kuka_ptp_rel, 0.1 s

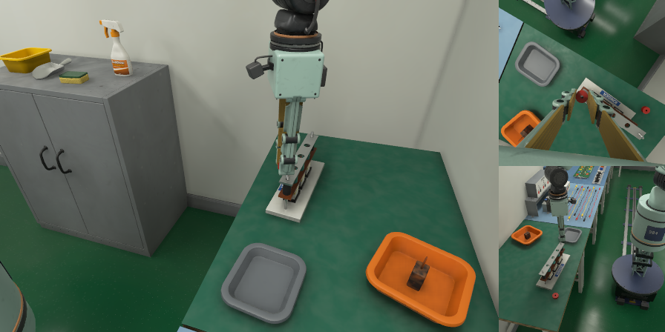R joints 52 36 110 -1 34 -163, 465 -567 167, -1 0 -100, 93 37 -1, 30. Torso joints 148. Base. Camera -114 -667 543, 79 25 -56, 30 -95 0

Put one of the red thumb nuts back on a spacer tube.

PTP_REL {A1 -0.16, A2 0.40, A3 -0.32, A4 -0.21, A5 0.01, A6 -0.71}
GRIP(0.0)
